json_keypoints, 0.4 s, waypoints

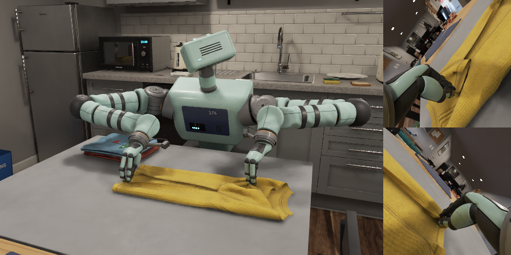R 608 -98 825, 46 0 -89, 88 5 46, 0, tips 13 30 105, 18 42 105, 4 41 105. L 524 252 832, 17 0 -99, -97 18 -16, 0, tips 11 -35 103, 18 -40 105, 4 -35 103. Base. Camera 1370 388 1242, -90 -34 -28, -35 94 0
{"right": {"points": [552.5, -97.8, 931.4, 599.5, -98.2, 820.5, 617.2, -97.2, 829.8], "thumb": [12.7, 30.2, 105.4], "index": [18.2, 42.0, 105.5], "middle": [3.7, 40.6, 104.9]}, "left": {"points": [503.4, 251.5, 950.1, 513.9, 253.8, 830.2, 533.3, 250.3, 833.5], "thumb": [10.9, -35.4, 103.4], "index": [18.3, -40.1, 104.8], "middle": [3.8, -35.3, 102.9]}, "base": [0.0, 0.0, 0.000]}

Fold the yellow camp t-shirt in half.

{"right": {"points": [545.3, -97.4, 931.0, 590.1, -97.6, 819.2, 607.9, -96.6, 828.1], "thumb": [18.6, 70.2, 81.5], "index": [14.3, 15.9, 89.5], "middle": [4.5, 28.2, 97.2]}, "left": {"points": [499.5, 252.4, 949.3, 507.2, 253.5, 829.1, 526.5, 249.3, 832.0], "thumb": [17.7, -67.5, 82.6], "index": [14.5, -16.2, 90.2], "middle": [4.7, -26.9, 97.6]}, "base": [0.0, 0.1, 0.000]}
